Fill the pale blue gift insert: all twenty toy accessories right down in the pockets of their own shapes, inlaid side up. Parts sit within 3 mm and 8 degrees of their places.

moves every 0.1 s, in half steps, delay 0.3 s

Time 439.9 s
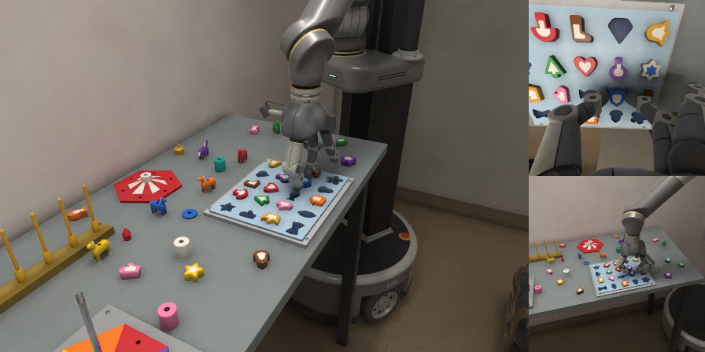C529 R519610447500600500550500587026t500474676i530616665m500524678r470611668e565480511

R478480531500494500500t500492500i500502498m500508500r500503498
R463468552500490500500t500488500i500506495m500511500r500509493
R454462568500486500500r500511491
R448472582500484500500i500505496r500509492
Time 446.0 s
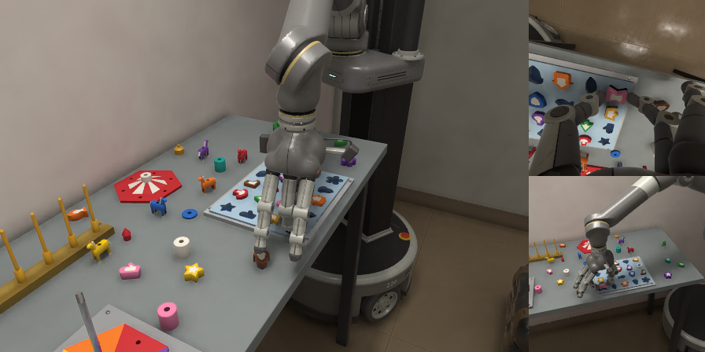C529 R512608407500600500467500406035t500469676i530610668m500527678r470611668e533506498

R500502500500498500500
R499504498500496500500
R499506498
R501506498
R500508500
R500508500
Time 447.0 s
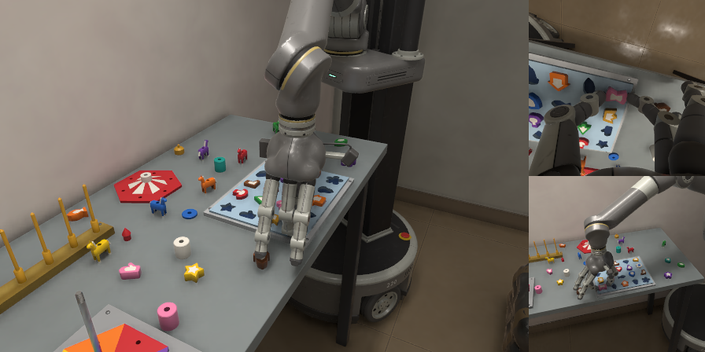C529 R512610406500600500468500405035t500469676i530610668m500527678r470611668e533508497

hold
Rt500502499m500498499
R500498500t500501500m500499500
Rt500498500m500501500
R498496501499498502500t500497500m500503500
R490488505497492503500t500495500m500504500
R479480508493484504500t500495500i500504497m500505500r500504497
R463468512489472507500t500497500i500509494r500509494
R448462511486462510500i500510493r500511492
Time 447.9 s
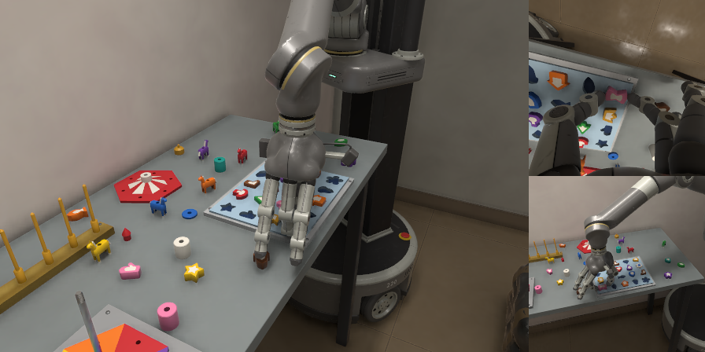C529 R512610406500600500469500405038t500467676i530610668m500529678r470611668e533507497

R432470504485454516500i500509493r500509493
R420486496483448520500t500501500i500506495
R410496487483448522500r500503497
R403500477484448524500
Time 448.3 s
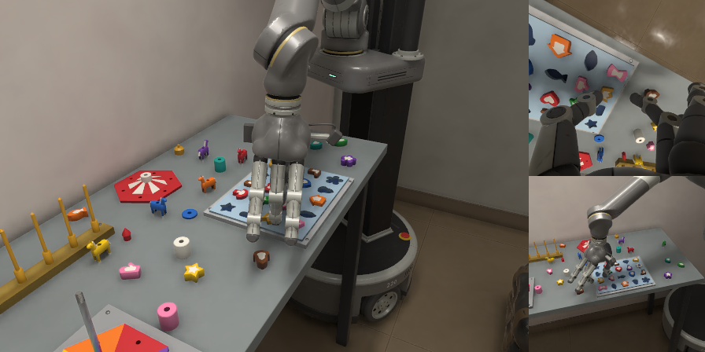C529 R502603408494599490494489401047t500463676i530619662m500533678r470621661e530498503

R396500464485448527500i500501499
R393502453487450528500i500501499r500503497
R384502442488450532500r500504496
R382504435488452532500
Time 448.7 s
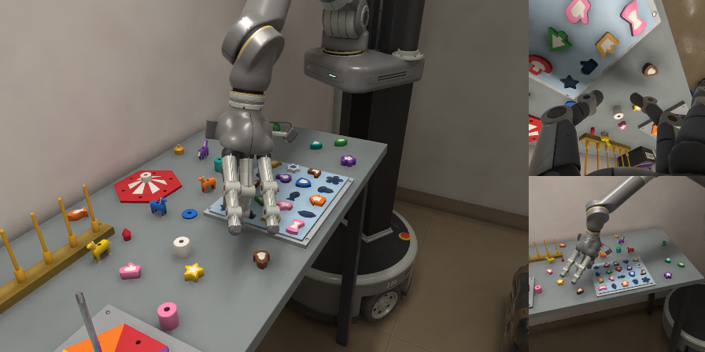C529 R482602404484595474536481409047t500464676i530624658m500534678r470622660e521496508

R396514437491462529500
R413526444492470525500r500503497
R437526454494478521500
R454520467493486515500
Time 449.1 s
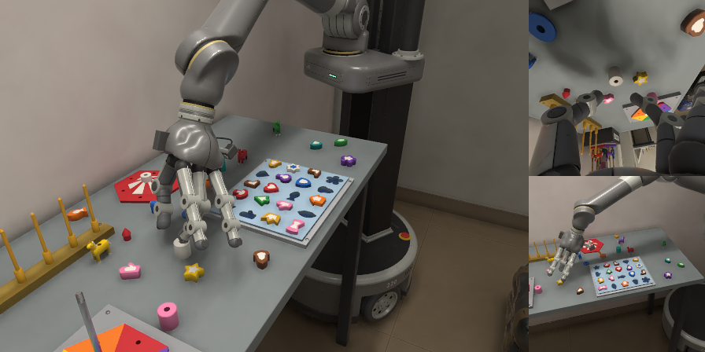C529 R457602391476588459570487430046t500464676i530624657m500534678r470622660e510510507

R475510480495492509500
Rr500503497
hold
hold
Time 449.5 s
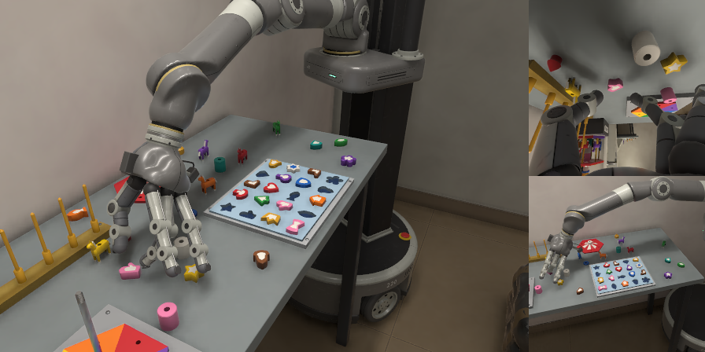C529 R444607382472583452581494442046t500464676i530624657m500534678r470621660e507530502

Rr500503497
hold
Rr500503497
Rr500503497
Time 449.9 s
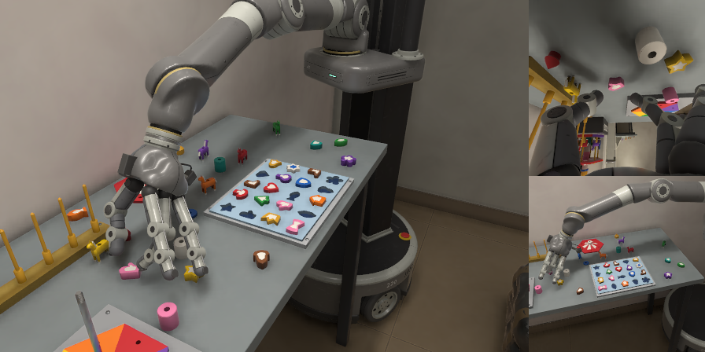C529 R443607382471583452582495443046t500464676i530624657m500534678r470620661e507533502

Rr500503497
Rr500503497
R500502500t500506500m500495500r500508493
R500512500500502500500m500494500
R500524500500506500500t500506500m500494500r500508493
R500526500t500506500m500494500
R500522500t500506500m500494500
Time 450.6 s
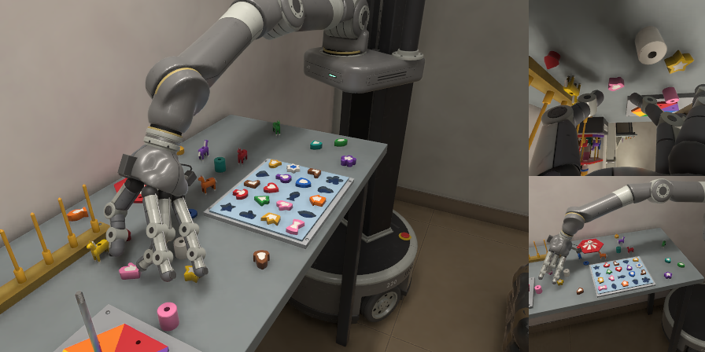C529 R443608381471583452582495442042t500466676i530624657m500532678r470618663e507533502

R499514502t500506500m500494500
R500508500t500506500m500494500
Rt500502499m500497499
R500502500t500503499i500496504m500494498r500500499
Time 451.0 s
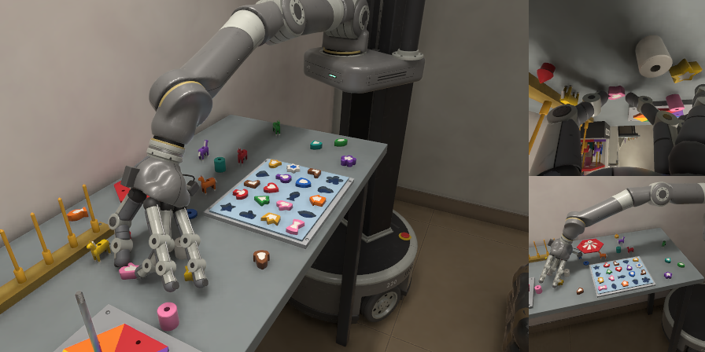C529 R443613381470583453580495440028t500473676i530624657m500524678r470622660e508536501

R500494500t500503498i500493506r500498501
R499484504i500493506m500495498r500497502
R495468517500502500500
R487458536500506500500i500495504r500502499
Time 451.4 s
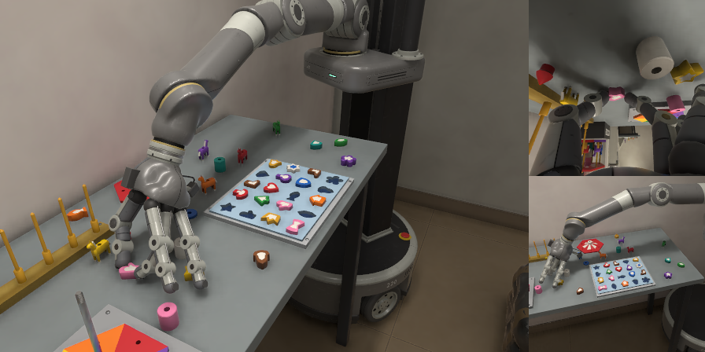C529 R443613381470583453580495440025t500475676i530623658m500523679r470620661e508536501

R480454559500510500500
R475462580501512498500
R474478599501514498500
R473492609500516500500
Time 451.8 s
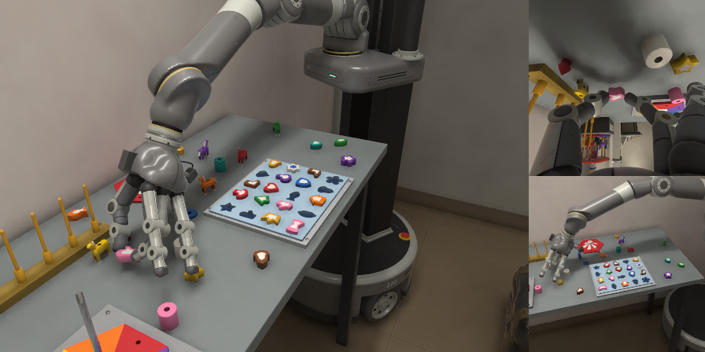C529 R441606387468582453578495438025t500475676i530616664m500523678r470615666e506527504

R478500614502516499500r500499501
R482502614502516499500
R484502614502518499500
R488500614502518499500
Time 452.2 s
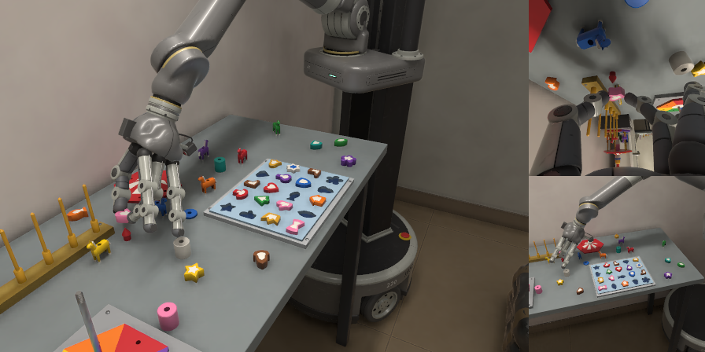C529 R435602409463582456571494430025t500475676i530614666m500523678r470617664e504504515

R494500615502518501500
R498502616502518501500
R502500616501516498500
R505502614501516498500
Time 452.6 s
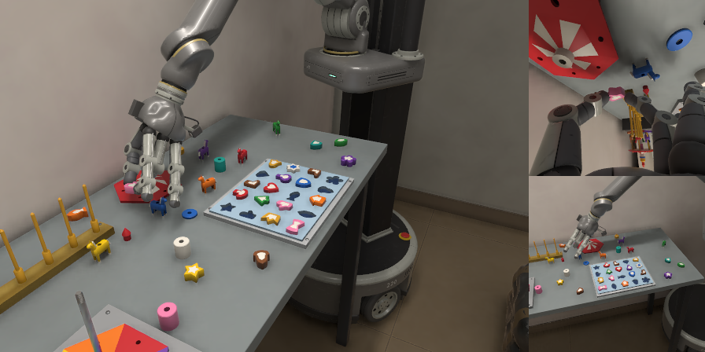C529 R432602434458583462561494421025t500475676i530614666m500523678r470616665e507489525

R509516616502518501500
R515530609502518501500
R514536596502514499500
R513536581502512499500
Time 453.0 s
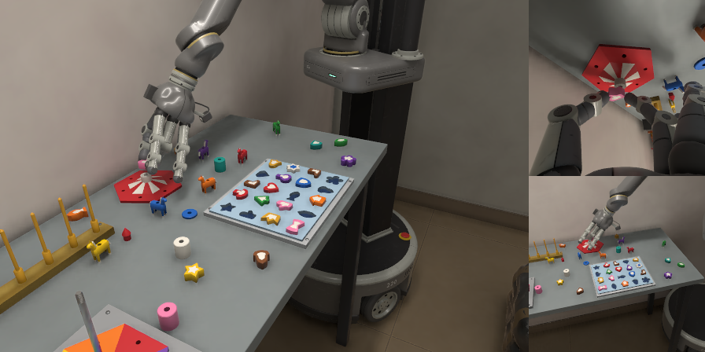C529 R432603460454582467550494414025t500475676i530614666m500523678r470616665e514478531

R510526557502510501500
R508516534
R504508516
hold
